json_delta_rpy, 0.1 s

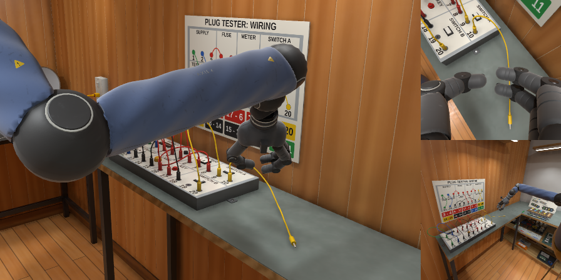R 860 -309 153, 30 48 -83, 88 -48 4, 14, tips 0 -19 159, 15 17 160, -15 17 160. Base. Camera 244 -1148 546, 47 83 -30, 87 -49 1

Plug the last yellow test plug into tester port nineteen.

{"arm": {"position": {"x": 1.8, "y": -13.3, "z": -3.1}, "rotation": {"roll": -4.4, "pitch": 2.1, "yaw": -0.2}}}
